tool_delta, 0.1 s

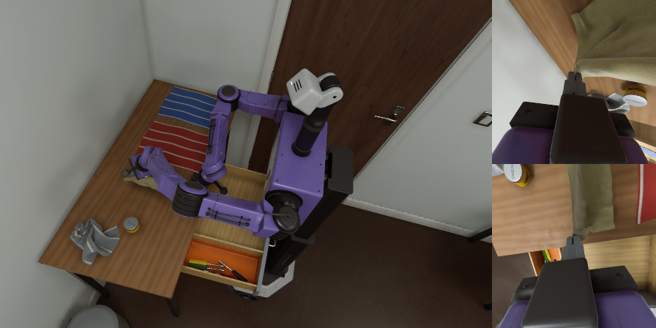R -70 1093 592, -38 92 1, 22 8 97, 2. L -341 1112 671, -54 83 12, 48 42 -77, 2. Base. Camera 1365, 11 82 56, 99 -14 0

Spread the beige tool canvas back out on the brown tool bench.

R491471524501500500501 L486523514498501510501 B500500500
